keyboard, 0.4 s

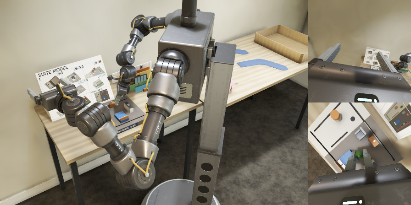R -218 1111 1499, -37 93 -5, -12 1 99, 22. L -373 616 913, -65 7 76, 76 6 65, 110. Base. Camera 2022, 0 60 80, 100 -1 0

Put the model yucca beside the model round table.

R> a88 f7 s15 e2 x21
